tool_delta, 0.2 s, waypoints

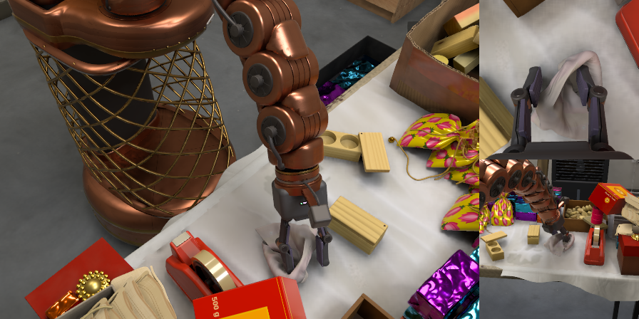R 100 635 320, 13 85 -51, -97 0 -24, 44. Camera 1413, 0 77 64, 100 0 0

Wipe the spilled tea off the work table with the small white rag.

R506500477500500500513
